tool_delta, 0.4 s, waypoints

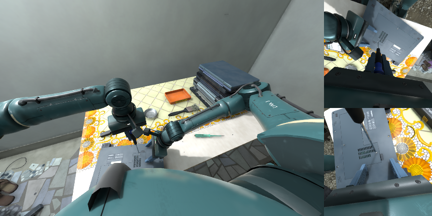R -69 534 227, -57 82 -5, -10 -1 99, 66. L -113 381 227, 0 100 0, -92 0 -39, 17. Base. Head -20 45. Camera 573, 0 71 71, 100 0 0

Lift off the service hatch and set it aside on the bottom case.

R499500502499500500501 L502497500501500612483 B500500500
